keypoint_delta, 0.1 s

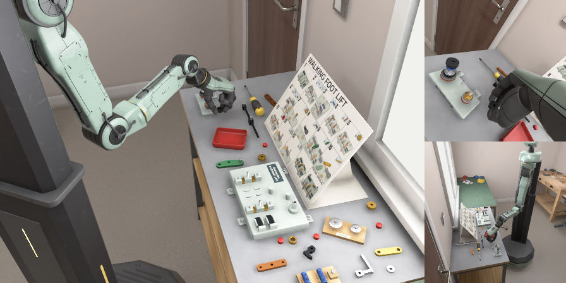R -17 914 1264, 2 100 1, 87 -2 49, 16, tips 19 38 148, 31 72 150, 8 72 150, -14 52 67. Base. Camera 965, -3 65 76, 100 5 0

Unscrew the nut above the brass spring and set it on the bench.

R500525500513500507487500493t501505499i499497499m500498499r500500500 B500500500
